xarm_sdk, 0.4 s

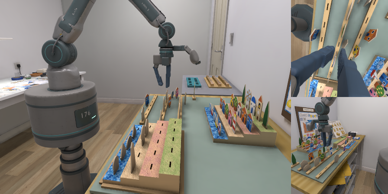R 506 202 130, 0 -1 -100, 96 27 0, 14. Base. Camera 822 -616 335, -45 85 -29, 89 46 -3
arm.set_servo_cartesian([505.9, 201.6, 130.3, -179.8, 0.6, 105.5])
arm.set_gripper_position(132)
base.move(0.0, 0.0, 0.0)

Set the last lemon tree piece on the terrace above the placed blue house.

arm.set_servo_cartesian([494.6, 253.9, 107.9, -179.9, 0.1, 105.5])
base.move(-0.1, 0.0, 0.0)
